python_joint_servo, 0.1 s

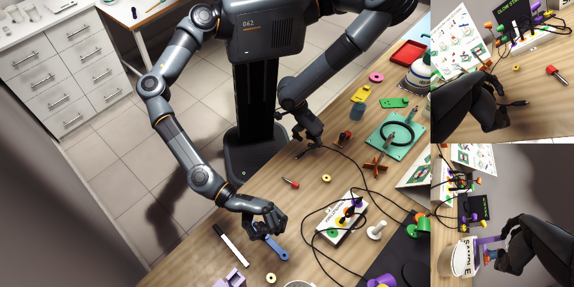R joints 58 54 -68 72 5 19 28, 778 -138 205, 79 22 -56, 7 89 46, 10, tips 17 28 107, 26 65 109, 6 44 75, -13 40 67. L joints 113 34 -121 116 -103 71 -21, 413 80 53, 3 -9 -99, -60 -80 6, 10, tips 17 -27 107, 26 -65 109, 6 -44 75, -13 -40 67. Torso joints 634. Base. Camera 996 -217 911, -60 -2 -80, 11 99 -12
right.servo_j([1.012, 0.951, -1.191, 1.249, 0.084, 0.326, 0.486])
right.gripper.move(0.010)
right.move_thumb(0.017, 0.028, 0.107)
right.move_index(0.026, 0.065, 0.109)
right.move_middle(0.006, 0.044, 0.075)
right.move_ring(-0.013, 0.040, 0.067)
left.servo_j([1.970, 0.593, -2.108, 2.021, -1.796, 1.232, -0.372])
left.gripper.move(0.010)
left.move_thumb(0.017, -0.027, 0.107)
left.move_index(0.026, -0.065, 0.109)
left.move_middle(0.006, -0.044, 0.075)
left.move_ring(-0.013, -0.040, 0.067)
torso.move(0.634)
base.move(0.000, 0.000, 0.000)

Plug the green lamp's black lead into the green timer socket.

left.servo_j([1.960, 0.602, -2.135, 2.124, -2.022, 1.178, -0.120])
left.move_index(0.026, -0.065, 0.108)
